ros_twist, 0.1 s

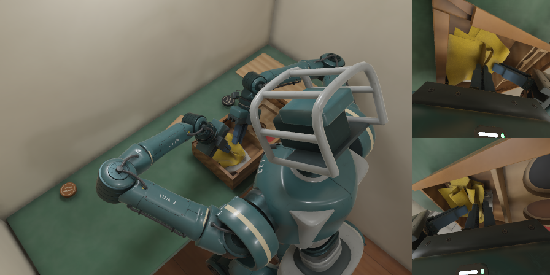R 324 -82 49, -18 51 -84, -17 -86 -48, 11. L 323 -27 56, -20 -48 -85, 14 -88 46, 3. Base. Camera -132 481 1013, 45 -41 -80, -69 -72 -2

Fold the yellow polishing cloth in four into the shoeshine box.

right_twist: {linear: {x: 0.000, y: 0.000, z: 0.000}, angular: {x: 0.00, y: 0.00, z: 0.00}}
right_gripper: {position: 0.020}
left_twist: {linear: {x: 0.001, y: 0.000, z: -0.003}, angular: {x: 0.00, y: 0.00, z: 0.00}}
left_gripper: {position: 0.000}
cmd_vel: {linear: {x: 0.000, y: 0.000}, angular: {z: 0.00}}
